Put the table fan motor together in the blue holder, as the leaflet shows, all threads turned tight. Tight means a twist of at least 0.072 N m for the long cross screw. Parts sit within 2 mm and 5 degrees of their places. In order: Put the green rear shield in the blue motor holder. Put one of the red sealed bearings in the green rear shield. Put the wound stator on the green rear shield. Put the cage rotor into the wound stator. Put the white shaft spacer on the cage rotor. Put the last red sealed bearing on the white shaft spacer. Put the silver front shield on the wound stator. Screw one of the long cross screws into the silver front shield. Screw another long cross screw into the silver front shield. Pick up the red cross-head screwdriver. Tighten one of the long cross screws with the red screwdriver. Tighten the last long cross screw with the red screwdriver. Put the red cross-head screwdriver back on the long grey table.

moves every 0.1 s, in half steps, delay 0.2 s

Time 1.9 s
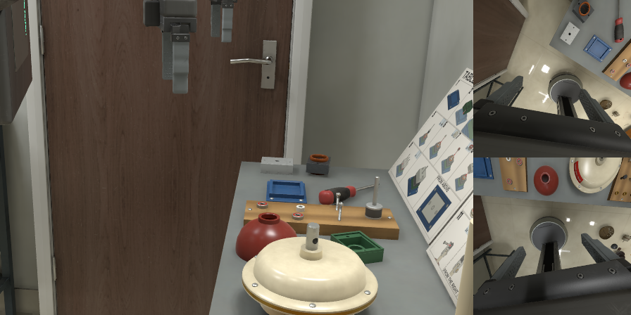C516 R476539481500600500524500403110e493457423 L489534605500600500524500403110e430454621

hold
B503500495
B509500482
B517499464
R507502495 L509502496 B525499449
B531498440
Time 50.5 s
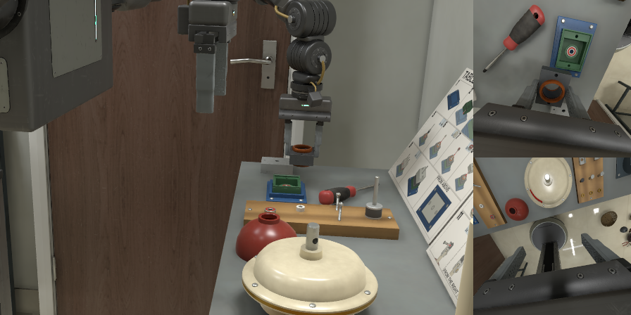C516 R491540451500600500490500401110e488457390 L533592569500600500400500509052e502496615

L475500454500496500500e517502479
L484504470e514504481
L489506481e510504486
L495502489e504502495
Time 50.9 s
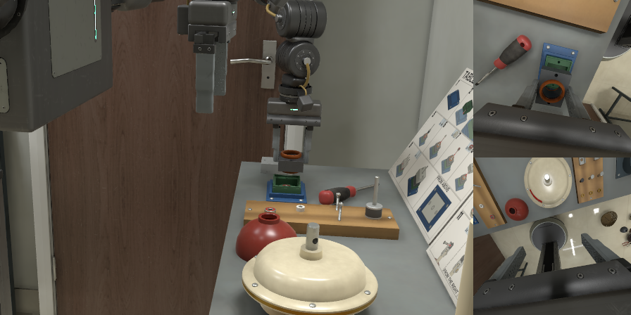C516 R491540450500600500490500401110e488457390 L529593561500600500400500507052e506497610

L495502493e502502496
L498500497e502502496
L499500498e502500496
hold
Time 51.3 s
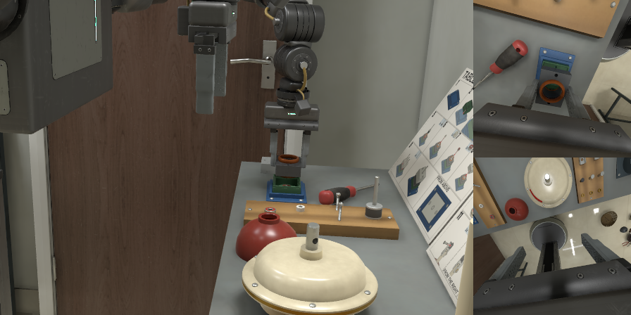C516 R491539451500600500490500401110e488457390 L528594559500600500400500507052e507498609

hold
hold
hold
hold
hold
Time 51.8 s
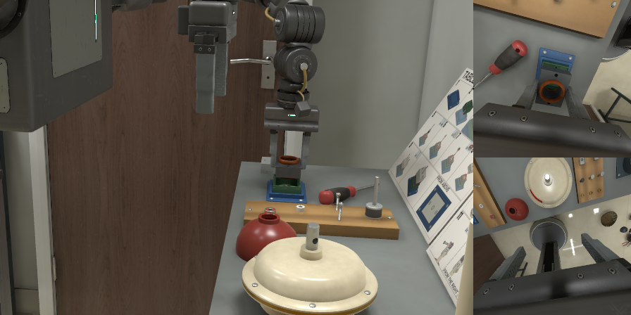C516 R491540451500600500490500401110e488457390 L528594559500600500400500507052e507498609

L497506499
L497516499
L497518499
L500512500
L500508500
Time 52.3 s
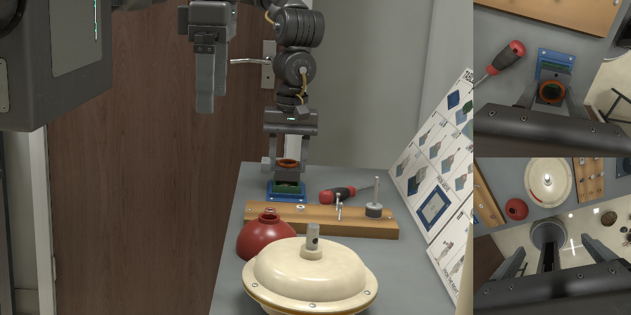C516 R491540451500600500490500401110e488457390 L528597559500600500400500507052e507500609

hold
L499498498
hold
hold
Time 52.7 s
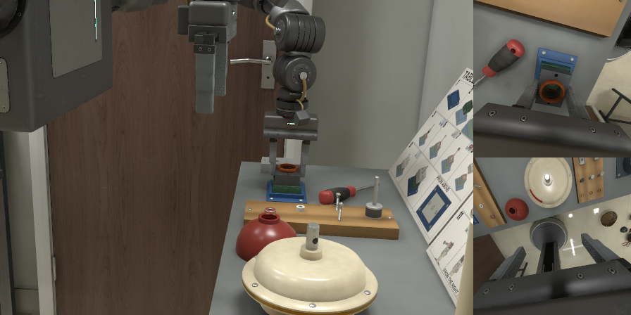C516 R491540451500600500490500401110e488457390 L528599559500600500400500507052e507501608

hold
hold
L499494498
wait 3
L497500499
L497502499
L497502499
L500500500
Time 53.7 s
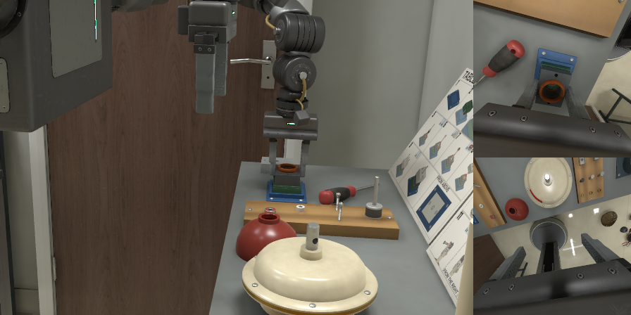C516 R491540451500600500490500401110e488457390 L528599559500600500400500507052e507501608

hold
hold
hold
L499502498500500500512
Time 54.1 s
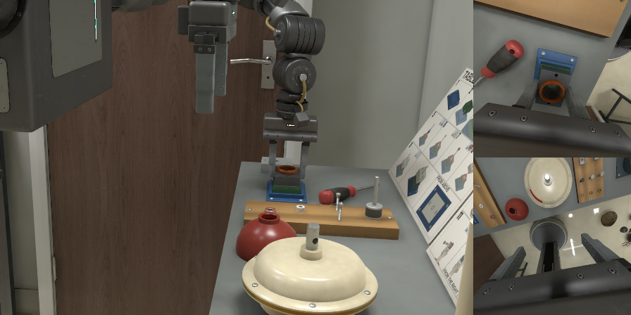C516 R491540451500600500490500401110e488457390 L528600559500600500400500507052e507502608

hold
hold
L498500501
hold
hold
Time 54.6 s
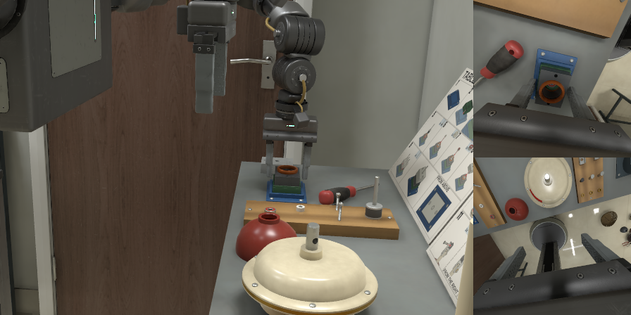C516 R491540450500600500490500401110e488457390 L528600559500600500400500507064e507502608

L500500500
hold
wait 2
L500480500
L501458497500498500462
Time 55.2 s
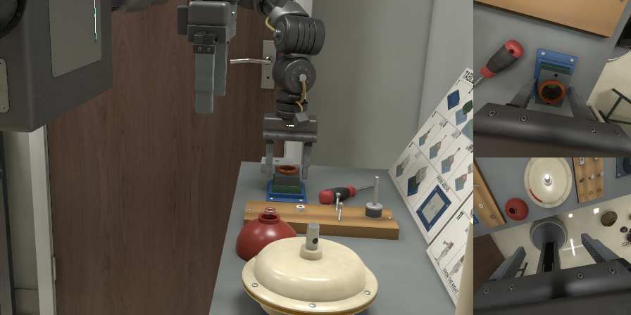C516 R491540450500600500490500401110e488457390 L528600559500600500400500507064e507502608

L513432484
L527418469e511444473
L547422448e524444450
L561440433
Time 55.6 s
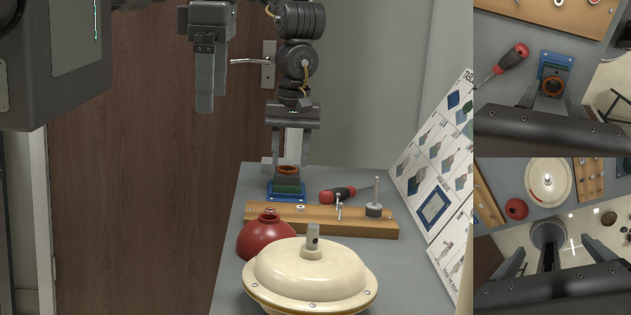C516 R491540451500600500490500401110e488457390 L530588556500600499400500506034e508494606

L572456421
L575468419e537462402
L577476418e534466394
L577482418
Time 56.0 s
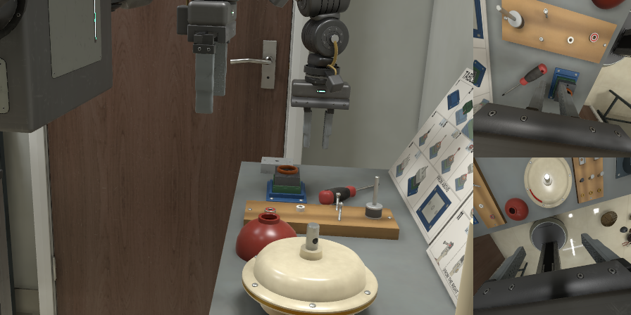C516 R491540450500600500490500401110e488457390 L544578541499600500400499506026e515486590

L573494420
L570504425
L557512439
L540516455
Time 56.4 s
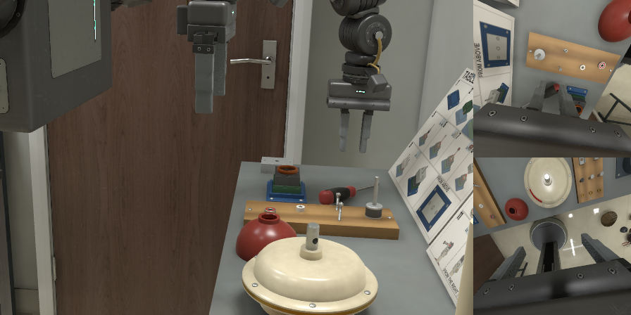C516 R491540450500600500490500401110e488457390 L559576525499600500400499506026e520486568

L523518474
L514518485
L507514495
L503510498
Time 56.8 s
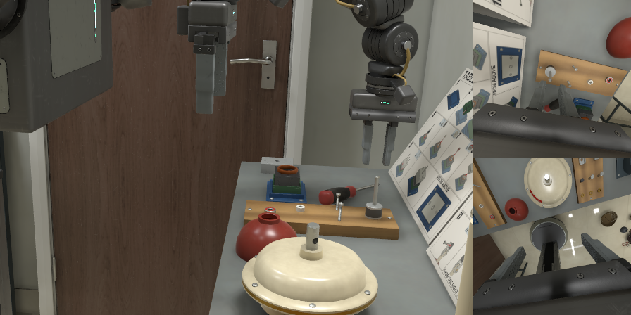C516 R491540450500600500490500401110e488457390 L565579518500600500400500506026e522490557

L502506499
L500504500
L500502500
hold
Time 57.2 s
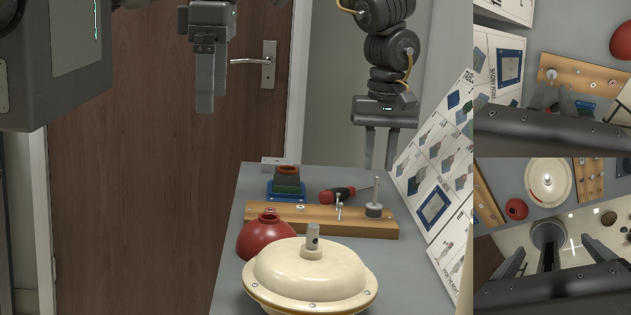C516 R491540450500600500490500401110e488457390 L565581518500600500400500506026e522491556

hold
hold
L500514500
L498530501
L498542501
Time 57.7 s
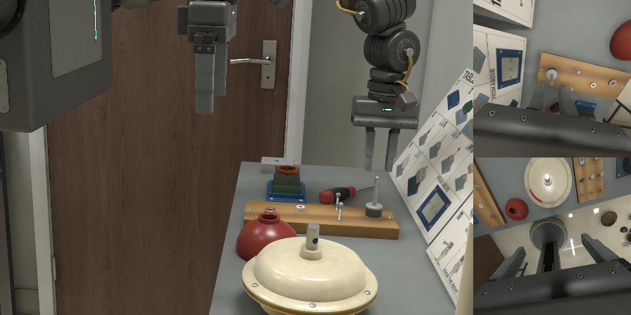C516 R491540450500600500490500401110e488457390 L565583518500600500400500506026e522491556

L500542500
L500536500
L500524500
L500516500
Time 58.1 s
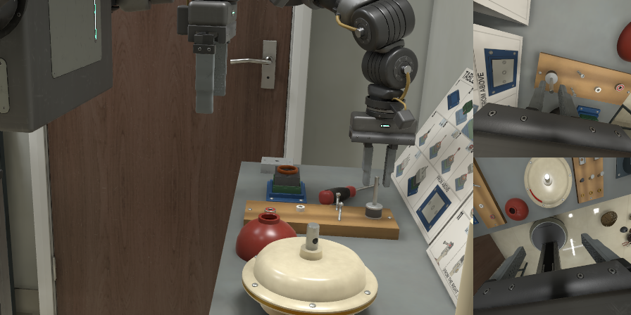C516 R491540450500600500490500401110e488457390 L565590518500600500400500506026e523497556

L500510500
L500506500
hold
hold
